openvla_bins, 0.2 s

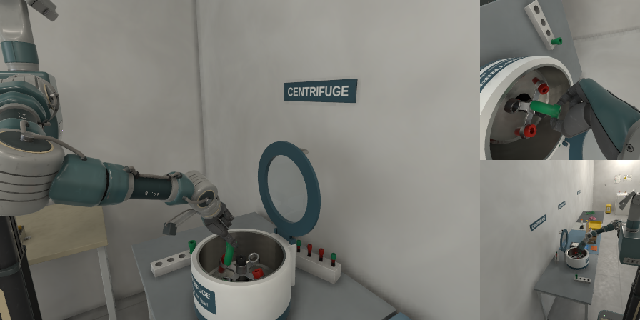R -25 224 751, 62 75 24, -37 1 93, 13, tips 15 27 124, 16 65 125, 6 45 63, -10 43 56, -22 42 51. Base. Camera 605, -3 -97 -25

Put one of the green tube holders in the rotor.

132 137 121 126 129 129 0 128 128 128 128 128 128 128 128 128 128 128 128 128 128 128 128 128 128
